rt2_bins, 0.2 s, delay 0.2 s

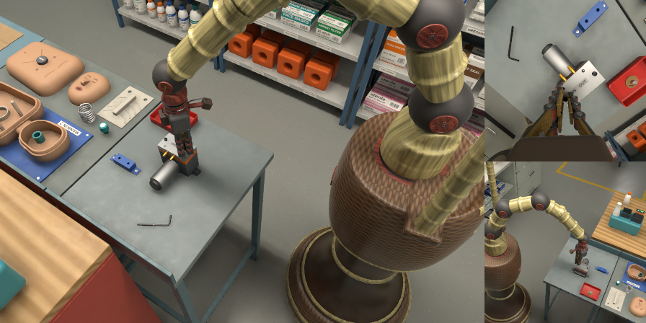R 630 140 113, 0 0 -100, 64 -77 0, 8. Base. Camera 198 716 1017, 23 -54 -81, -92 -39 -1

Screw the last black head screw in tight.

0 128 125 128 129 127 40 244 128 128 128
